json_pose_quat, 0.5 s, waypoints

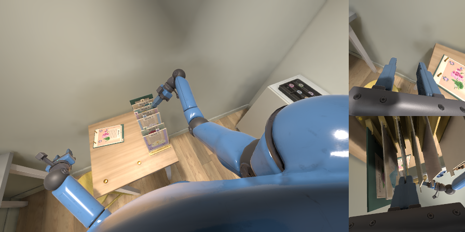R 603 -89 1001, -15 76 -63, -98 -5 18, 2. L 499 442 939, 76 32 -56, 35 -94 -5, 42. Base. Camera 97 -25 1620, 52 -20 -83, -36 -93 0
{"right": {"position": [0.603, -0.089, 1.001], "rotation": [0.231, -0.625, 0.651, 0.363], "gripper": 0.002}, "left": {"position": [0.499, 0.442, 0.939], "rotation": [0.105, -0.872, -0.145, -0.455], "gripper": 0.042}, "base": [0.000, 0.000, 0.000]}

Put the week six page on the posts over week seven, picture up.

{"right": {"position": [0.618, 0.082, 1.081], "rotation": [0.262, -0.500, 0.693, 0.448], "gripper": 0.000}}
